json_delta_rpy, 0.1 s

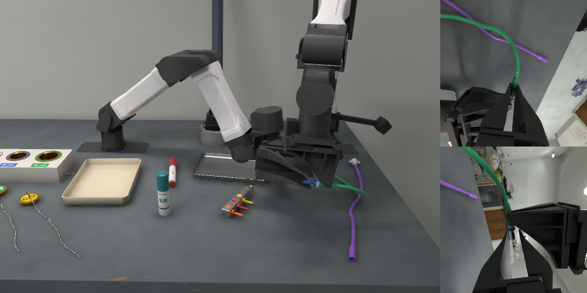R 419 190 100, 100 3 8, -8 11 99, 21. L 429 225 105, 13 -8 -99, 99 -5 13, 11. Camera 1087 35 477, -91 -2 -42, -2 100 0

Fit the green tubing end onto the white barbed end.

{"right": {"grip": 0.31}, "left": {"grip": 0.11}}
